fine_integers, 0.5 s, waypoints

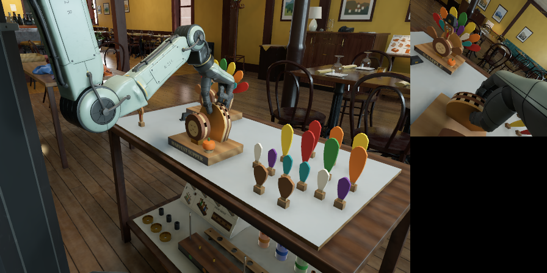R 388 386 152, 0 2 -100, 76 65 1, 26, tips 20 32 148, 30 77 150, 8 77 149, -13 51 67. Base. Camera 370 -538 420, -2 93 -38, 100 2 1
38763,38636,15207,-13042,-28465,-213,2623,2010,3189,14843,3017,7694,15007,846,7749,14950,-1345,5144,6718,0,0,0

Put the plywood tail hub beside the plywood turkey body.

38771,38627,15226,-13057,-28470,-239,4407,1989,2206,14826,3049,8819,15041,862,8758,14996,-1345,4944,7218,-7,0,-4
